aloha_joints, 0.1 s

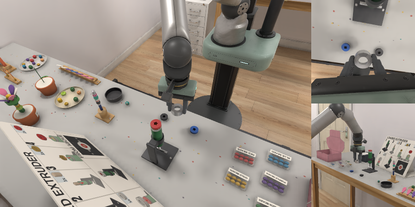R joints 39 47 54 100 -45 58 -161, 570 -7 107, 0 0 -100, 25 -97 0, 41. Torso joints 505. Camera 946 191 611, -53 -41 -74, -52 85 -9
[0.673, 0.816, 0.951, 1.744, -0.783, 1.004, -2.810, 0.37, 0.505]

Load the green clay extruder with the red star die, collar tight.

[0.670, 0.790, 0.989, 1.646, -0.727, 1.112, -2.867, 0.27, 0.505]
